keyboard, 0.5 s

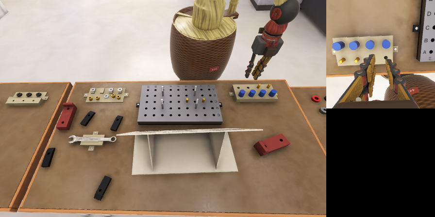R 389 567 600, -1 100 -1, -100 -1 2, 23. Base. Camera 709, -3 81 59, 100 4 0

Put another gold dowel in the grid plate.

> d70 f44 w15
